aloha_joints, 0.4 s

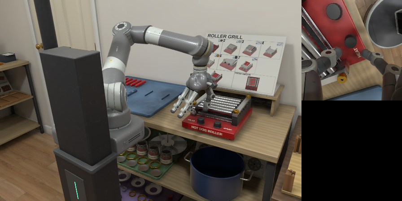R joints -37 62 -101 126 31 98 87, 391 -220 110, 1 -1 -100, -90 44 -1, 41, tips 0 -33 176, 30 122 159, 0 31 178, -30 121 160. Torso joints 696. Base. Camera -592 -725 620, 72 58 -39, 61 -79 -5
[-0.653, 1.075, -1.770, 2.202, 0.543, 1.708, 1.512, 0.27, 0.000, -0.033, 0.176, 0.030, 0.122, 0.159, 0.000, 0.031, 0.178, -0.030, 0.121, 0.160, 0.696, 0.000, 0.000, 0.000]

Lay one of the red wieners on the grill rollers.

[-0.705, 1.042, -1.832, 2.185, 0.458, 1.754, 1.536, 0.28, 0.000, -0.033, 0.175, 0.030, 0.126, 0.156, 0.000, 0.032, 0.179, -0.030, 0.125, 0.157, 0.696, 0.000, 0.000, 0.000]
